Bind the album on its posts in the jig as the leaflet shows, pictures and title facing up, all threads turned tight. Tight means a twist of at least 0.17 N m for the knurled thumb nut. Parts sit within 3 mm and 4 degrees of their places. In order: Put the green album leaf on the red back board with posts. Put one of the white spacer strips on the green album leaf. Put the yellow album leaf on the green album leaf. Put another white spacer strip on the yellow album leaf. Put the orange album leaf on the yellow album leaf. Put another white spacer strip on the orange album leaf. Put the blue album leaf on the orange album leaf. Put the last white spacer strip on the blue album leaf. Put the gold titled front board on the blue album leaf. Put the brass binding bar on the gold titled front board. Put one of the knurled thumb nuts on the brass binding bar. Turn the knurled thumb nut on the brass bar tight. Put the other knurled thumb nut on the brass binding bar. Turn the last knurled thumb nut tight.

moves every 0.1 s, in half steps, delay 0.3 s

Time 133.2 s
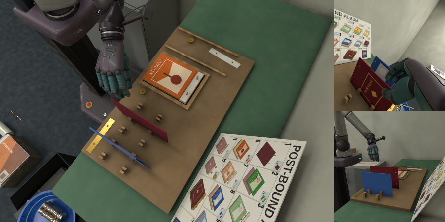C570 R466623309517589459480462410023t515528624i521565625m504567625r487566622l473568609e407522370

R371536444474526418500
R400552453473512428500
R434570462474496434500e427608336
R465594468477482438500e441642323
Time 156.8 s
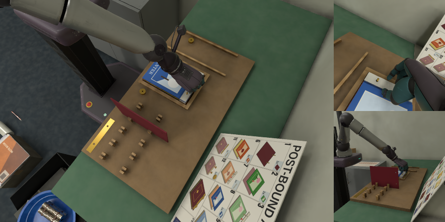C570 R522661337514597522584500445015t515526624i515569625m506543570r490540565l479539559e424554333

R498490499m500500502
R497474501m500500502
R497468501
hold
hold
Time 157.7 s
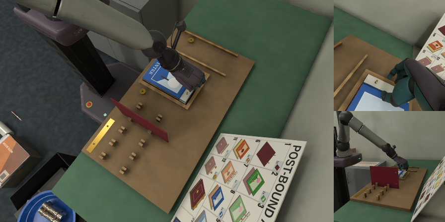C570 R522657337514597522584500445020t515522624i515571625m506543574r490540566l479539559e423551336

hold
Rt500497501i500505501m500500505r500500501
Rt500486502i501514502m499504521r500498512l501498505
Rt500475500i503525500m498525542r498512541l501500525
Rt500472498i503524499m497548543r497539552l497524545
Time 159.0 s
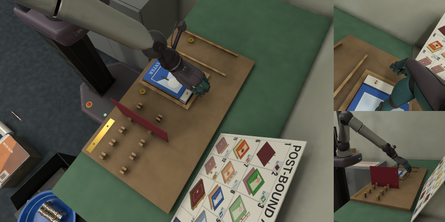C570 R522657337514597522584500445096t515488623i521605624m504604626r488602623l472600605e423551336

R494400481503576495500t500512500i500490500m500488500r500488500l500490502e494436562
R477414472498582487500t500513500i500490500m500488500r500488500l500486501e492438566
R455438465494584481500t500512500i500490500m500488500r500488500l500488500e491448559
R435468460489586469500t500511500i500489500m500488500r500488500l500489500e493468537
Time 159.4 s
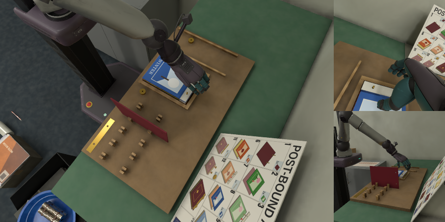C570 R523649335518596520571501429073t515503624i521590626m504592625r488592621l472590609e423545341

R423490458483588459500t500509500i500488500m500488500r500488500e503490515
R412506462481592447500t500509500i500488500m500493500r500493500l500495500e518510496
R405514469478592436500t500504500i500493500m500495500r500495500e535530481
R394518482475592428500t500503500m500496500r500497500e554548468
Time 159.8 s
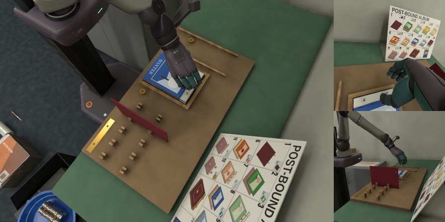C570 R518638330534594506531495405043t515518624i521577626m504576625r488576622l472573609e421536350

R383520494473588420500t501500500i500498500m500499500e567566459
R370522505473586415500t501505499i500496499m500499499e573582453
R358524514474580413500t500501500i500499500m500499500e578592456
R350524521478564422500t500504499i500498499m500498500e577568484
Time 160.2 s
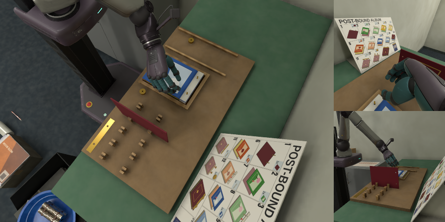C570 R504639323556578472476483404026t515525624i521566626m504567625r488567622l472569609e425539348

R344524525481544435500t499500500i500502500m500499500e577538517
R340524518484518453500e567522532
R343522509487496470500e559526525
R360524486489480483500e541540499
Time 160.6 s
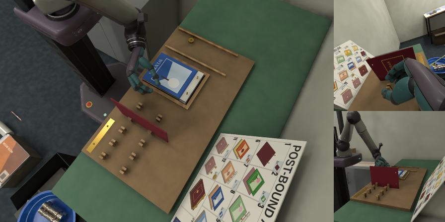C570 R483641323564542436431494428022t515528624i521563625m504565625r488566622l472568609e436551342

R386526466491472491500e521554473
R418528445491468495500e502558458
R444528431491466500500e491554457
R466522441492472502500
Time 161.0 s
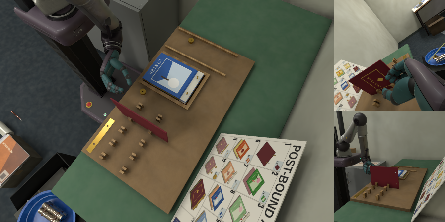C570 R458644324569522431429504430022t515528624i521565625m504565625r488566622l472568609e446555346

R481512463495482502500
hold
hold
R497500501
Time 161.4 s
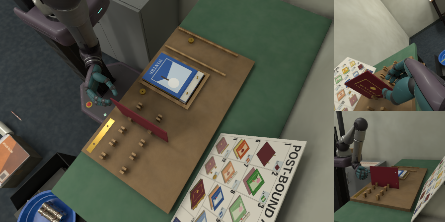C570 R448649315581517444443501418022t515528624i521565625m504565625r488566622l472568609e446564339

hold
R502500496r500496500l500496500
R518500487t501504500i500498500m500499500
R537500474502500501500t500501500i500499500
R551500464t500503500i500498500
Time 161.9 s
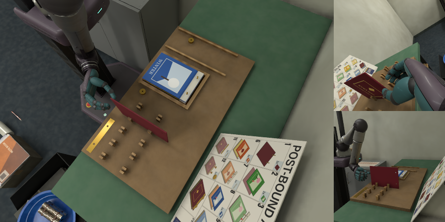C570 R447649313583517446446500416022t515528624i521565625m504565625r488566622l472568609e446565338

R560498460t500499500i501500500m500501500
R563498459t500504499i500498499m500499500
R563498459t500499500i501500500m500501500
R561498462t500503500i500498500m500499500
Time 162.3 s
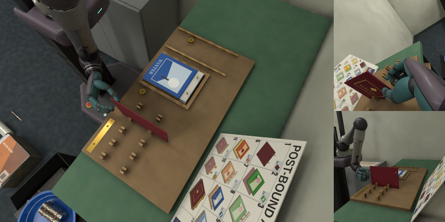C570 R452649309583517446446500416019t515530624i521564625m504564625r488562622l472565609e445562340

R552498467t500505499i500497500m500499500
R535498478
Rt500498500i500501500m500501500
Rt500501500i500499500m500499500
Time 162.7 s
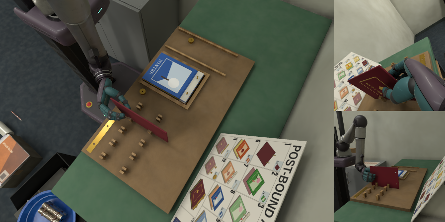C570 R462649302583518446446500416017t515531624i521563625m504564625r488562622l472565609e446558343

Rt500496501i500501500m500501500
Rt500502500i500498500m500499500
Rt500504499i500498499m500499499
Rm500498500
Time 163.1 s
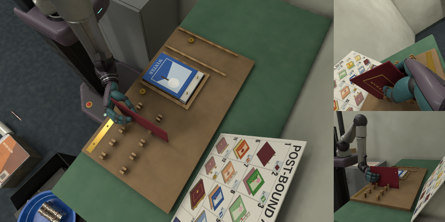C570 R467649300583518447446500416013t515534623i521561625m504564625r488562622l472565609e446557344

Rt500498501i500500501r500498500l500497500
Rt500499502i500499502m500497501r500495500l500494500
Ri500498501m500496501
Rt500503500i500494499m500495500r500495500l501494500
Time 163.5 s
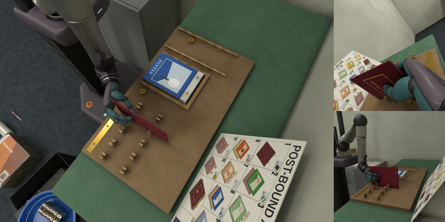C570 R467649300583518447446500416008t515537623i521558624m504562624r488562622l472565609e446557344

Rt500505500i500493500m500494500r500495500l501494500
Rt500505500m500494500r500495500l500495500
Rt500499500i500499499m500495500r500496500
Rt500504498i500495498m500500499r500495500l500495500
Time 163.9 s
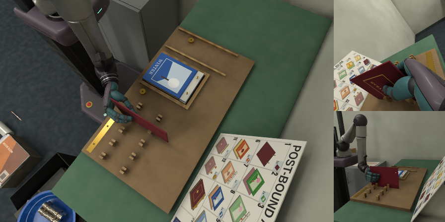C570 R467649300583518447446500416006t515536624i521556626m504558626r488557622l472558609e446557344

Rt501510496i499494497m500500498r500499499
Rt502516495i499493498m500499499r500498499
Rm500498499r500498499l501498499
Rr500498499
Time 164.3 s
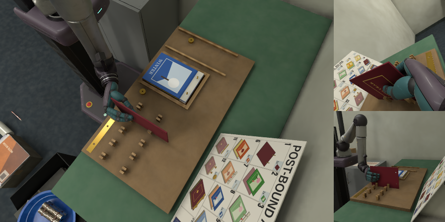C570 R467649300583518446446500416002t515536625i521553626m504553626r488552622l472552610e446557344

Rt501514495i500492497
Rr500497499
R499498502r500498499
R499482502
R499458502
R499438502
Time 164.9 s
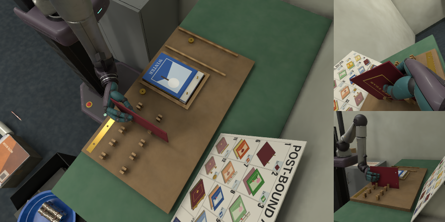C570 R467649299583518447446500416000t515538625i522552626m504553625r487552622l472551610e446557344

R499432502
R498446504
R499468502
R497486501
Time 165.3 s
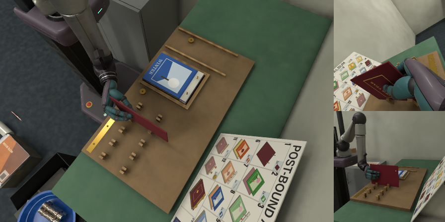C570 R467645299583518447446500416000t515538625i522552626m504553625r487552622l472551610e444552347

R498494499
hold
hold
R515492531517502489500
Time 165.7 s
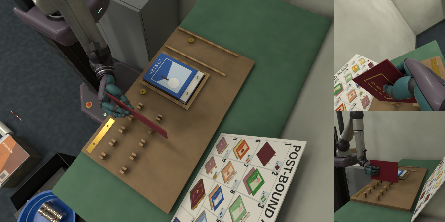C570 R467638300583518447446500416000t515538624i522553626m504553624r487552621l472550609e440545351

R532484563536504479500
R550476597556506469500
R558474615566506463500
R563472627572506459500
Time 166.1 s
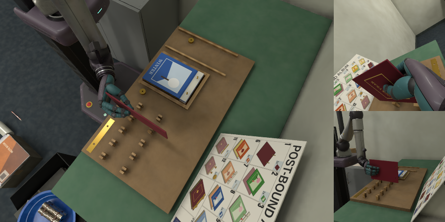C570 R467638300583518447445502416000t515538624i522553626m504553624r487552621l472550609e439544352

R567472629576506457500
R569472630576506457500
R568478627576504457500
R563494620572504459500
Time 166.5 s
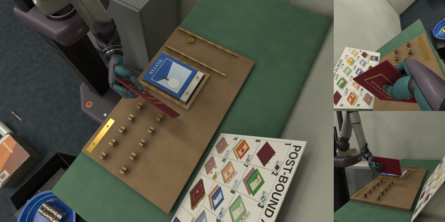C570 R476634317584519450446540426000t515538624i522553626m504553624r487552621l472550609e431530365

R555514605567504464500t500514495m500498499l499500500
R541548576564504466500
R527578546561504467500
R513598523558504468500l501499500
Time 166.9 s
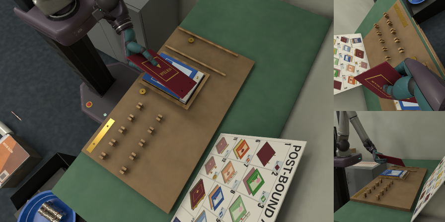C570 R488631338587518454459578453000t515538624i522553626m504553624r487552621l472550609e420521379

R502598508553504469500
R499570502537502477500
hold
R497512501508500493500
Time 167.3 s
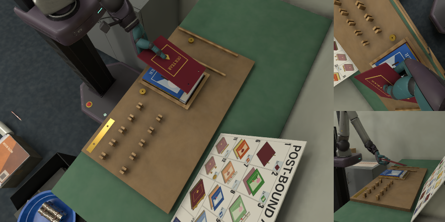C570 R494641348589517458475595484000t515538624i522553626m504553624r487552621l472550609e422526369

R497502501
hold
hold
R496510498505500496500t500513495i498492497r501498499l499500500
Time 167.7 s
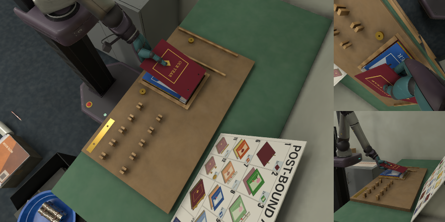C570 R494649349590515459484599500000t515538624i522553626m504553624r487552621l472549609e423534353

R494520499507500492500
R494526499507500492500e505536457
R496522500t500514495r500499500l501500500
R497516501504500500500
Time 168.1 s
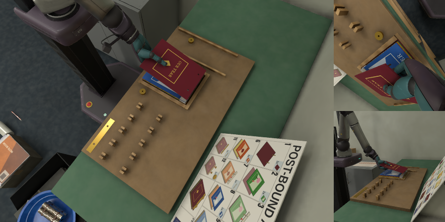C570 R494650349590514459485599501000t515538624i521553626m504553624r487552621l472549609e423535352

R497512501
R497506501503500504500
hold
hold
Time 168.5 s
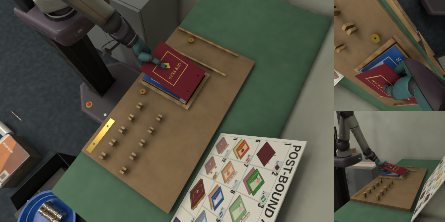C570 R493654349591513460488599504000t515538624i520553626m504553624r488552622l472549609e423540347

hold
R487502507506498514500t500510497i500494498
R475504514513494527500t500504499i500498499m500499500r500499500
R464504521516492538500t500499500i500501500m500501500r500501500l500501500
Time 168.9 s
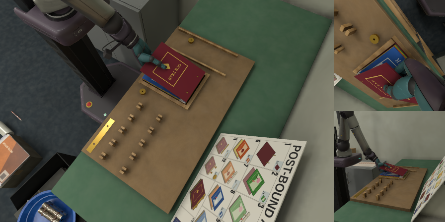C570 R493655349590515460486599505000t515538624i520553626m504553624r487552622l472549609e424540347

R456506526518490542500t500497500i500503500m500503500r500503500l500503500
R461504527517490541500t500496500i500505500m500506500r500506500l501503500
R467504523516492538500t500496500i500509500m500508501r500508500l500512500
R472500522513492534500t500498500i500505500m500505501l500511499
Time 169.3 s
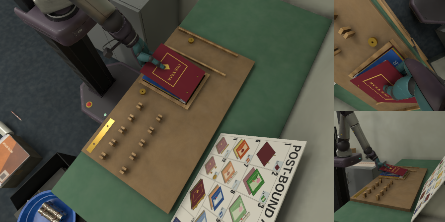C570 R491656350589527463474596509002t515537625i521554626m504553625r487552622l472551610e423534353

R470498522512494529500m500504501l501509499
R466496525509496521500m500504502l501506499
R462494525505498512500i500499499m500504501l500501500
R461484522m500501500l499498500
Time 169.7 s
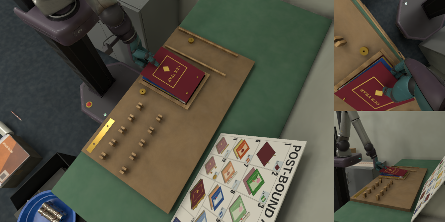C570 R484658354582550471453587516012t514533625i521561626m504558624r487560622l472561610e426526372

R465464518501500503500m500499500
R475440514m500498500
R483424511
R486428509
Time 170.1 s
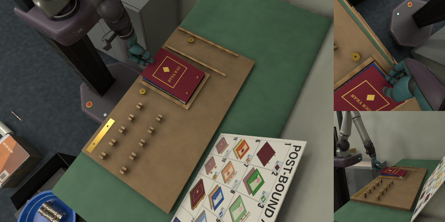C570 R479658359577558475445581518014t515533625i521561625m504562626r487561622l473565609e428522385

R489452503
hold
hold
hold
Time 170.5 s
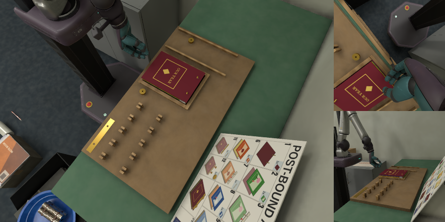C570 R475647361577558475444581518013t515533625i521560625m504560626r487561622l472563609e417518399

hold
hold
B507500500
B518499500
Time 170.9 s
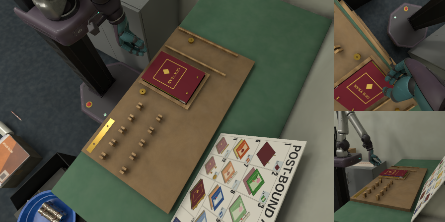C570 R475644361577559475444581518013t515533625i521560625m504560626r487561622l472563609e414517400

B525498500
B521498500
hold
hold
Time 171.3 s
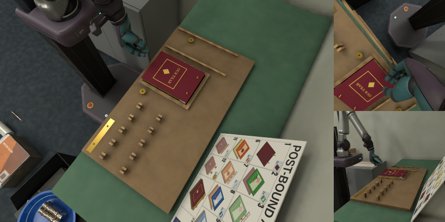C570 R478644359577558475444581518013t515533625i521560625m504560626r487561622l472563609e416517399

R493496505
hold
hold
hold
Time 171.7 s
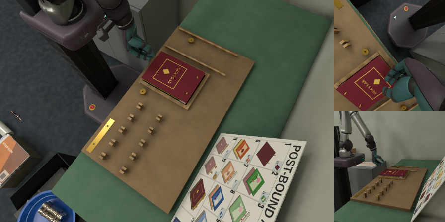C570 R481644356577559475444581518013t515533625i521560625m504560626r487561622l472563609e421517395

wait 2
Ri500502501
Rt500491502i500512503m500495496r500496498l500499500
Rt500476502i498528502m501483477r502484485l503490495
Rt500463500i495537499m502482460r503477464l507476479
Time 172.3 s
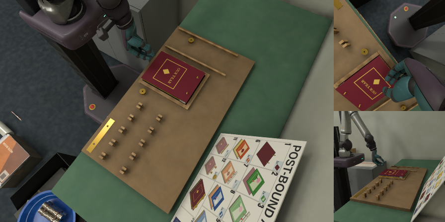C570 R482644356577559475444581518013t515533625i521560625m504560626r487561622l472563609e421517395

Rt501465497i495531496m501492462r502485458l507478464
Rm501501474r500497464l503488461
Ri499506498r500503481l499500475
Rt500497499r500502493l500501491
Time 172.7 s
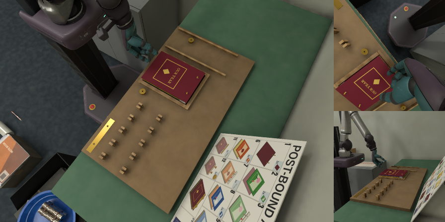C570 R482644356577559475444581518041t514510627i518589628m505543601r489543603l477550601e421517395

Rr500500498l500500498
R496492495496492503500t500514501i500489501r500500499l500500497
R492478489490478506500t500516500
R484470475482460508500t500514497i500488499r500500499
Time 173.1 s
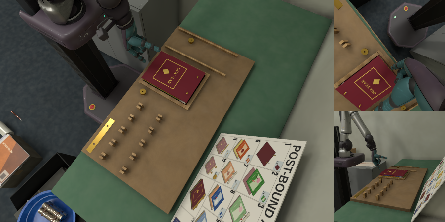C570 R482644356577559475444581518071t515489623i515605624m506544575r490540567l478539563e421517395

R470478454474444511500t500510492i500487489
R458494434467432514500t500512484i500485483l501500500
R448512420464424517500t501510486i501489485
R444520413463420519500t500511491i501490493
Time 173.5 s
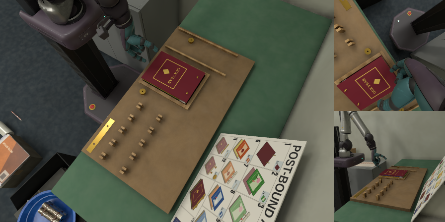C570 R481642355578560480441580509050t516504623i515593625m506544575r490540566l478539560e418517396

R447524417464424517500t501510497i501491499
R452522424466428516500t500502499i500498500m500500499
R456520431469434515500t500500499i500497500
R457520436469438515500t500501500
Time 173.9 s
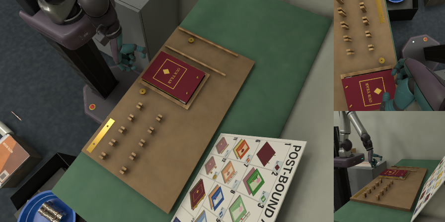C570 R474642344577564500439573469027t516517607i516575608m506544575r490540566l479539560e418517393

R460518440470442513500
R461518442473442513500t500501500
R462518443473444513500t500502499i500496499r500500499l500500499
R462518441473442513500t500502500i500499500r500501500l500501500
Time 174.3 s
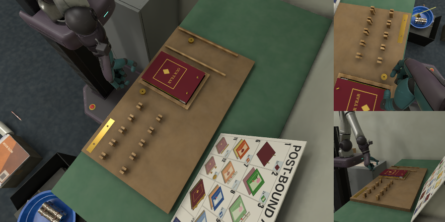C570 R466646333568572516452560435020t516522606i517570608m506544574r490540566l479539560e419518383

R459518437470438513500t500503499i500498499r500500499l500500499
R456520433467434514500t501501500i500502500r500500501l500500501
R454520425465426515500
R446526414459414517500
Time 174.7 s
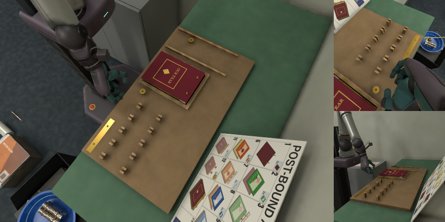C570 R460650324555580525473545415016t517524606i517567607m506544574r490540566l479539559e412520371

R440530404455404521500
R434532399450398521500
R435534401450398521500e368584433
R437538410453402520500e376590443
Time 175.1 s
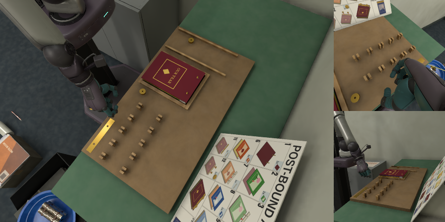C570 R452654312536589528508527404016t517526606i517569607m506544574r490540566l478539560e398525357

R447542426457412517500e396588453
R461546450464424517500e420582459
R477542472473444513500e444564470
R489528487483466507500e469540481
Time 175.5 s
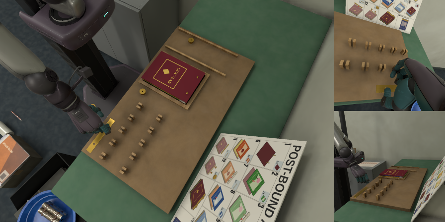C570 R441660295511598516559507419016t518526606i517569607m506544574r490540566l478539560e377538345

Re486518492
hold
hold
hold
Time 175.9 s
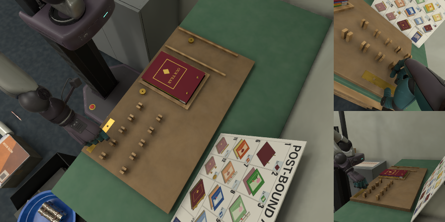C570 R435667288500600501583500445016t518526606i517569607m506544574r490540566l478539560e366550339

R503510504500502500500
R503522506
R503528506
R500528504
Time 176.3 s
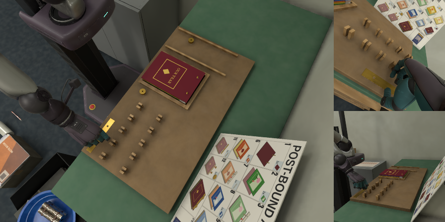C570 R435667288500600500585500447016t518526606i517569607m506544574r490540566l478539560e365550339

R499518502
hold
hold
R502502501501500503500
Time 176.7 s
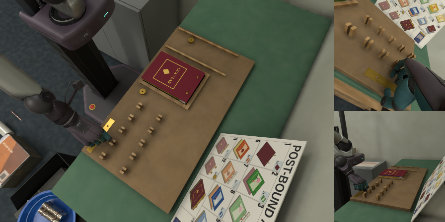C570 R436671288500600500584500446016t518526606i517569607m506544574r490540566l478539560e366553337

hold
R502502501
hold
Rt500505500i500495500
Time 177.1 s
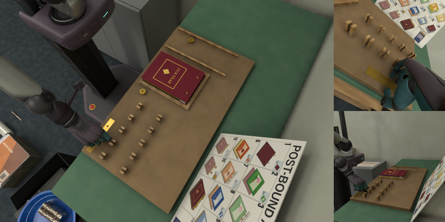C570 R435672288501600499584499446016t518526606i517569607m506544574r490540566l478539560e365554336

hold
Ri501495500
Ri501495500
Rt500498500i501495500
Ri500499499r500500499l500500499
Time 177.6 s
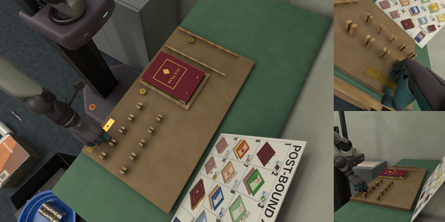C570 R435672288500600500584499446011t518529606i517565608m506544574r490540566l478539560e365553336

Rt500502498i500498498m500500498r500500497l501500497
Rm500500497
Rt500504499i500497499m500500497r500500497l501500497
Rt500503499i501496499m500500497r500500497l501500497
